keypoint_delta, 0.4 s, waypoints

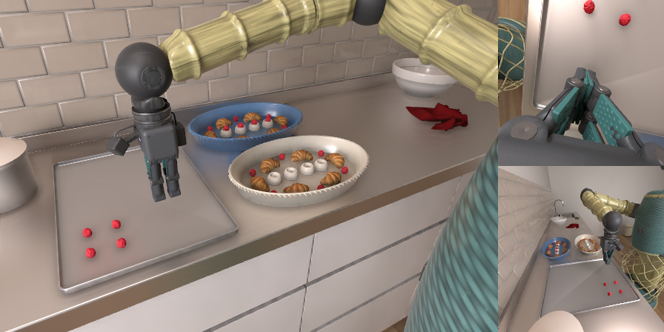R -158 382 528, 2 100 1, -46 0 89, 0. Base. Camera 475, 0 53 85, 100 -1 0

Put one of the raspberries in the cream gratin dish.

R391521423511499478487499524 B500500500
